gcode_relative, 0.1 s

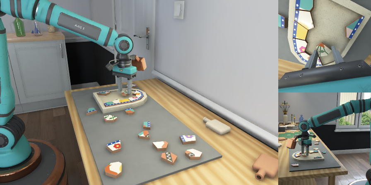R 506 -387 831, 0 0 -100, -14 99 0, 45. Camera -158 -1074 1204, 69 62 -38, 67 -75 0

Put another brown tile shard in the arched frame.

G91 G1 X0.0 Y0.0 Z-2.0 A0.0 B0.0 C0.0 S40.9
